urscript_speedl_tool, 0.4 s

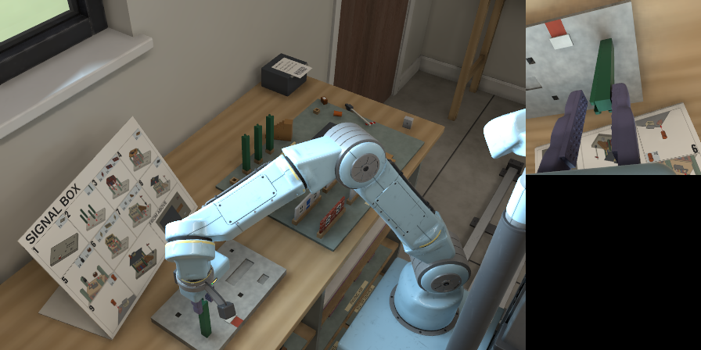R -129 929 626, 0 100 0, -58 0 -82, 24. Base. Camera 1062, 0 68 73, 100 0 0

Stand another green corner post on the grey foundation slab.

speedl(in_tool([-0.047, -0.089, -0.102, 0.00, 0.00, 0.00]), a=5)
rq_move(169)
set_base([0.000, 0.000, 0.000])
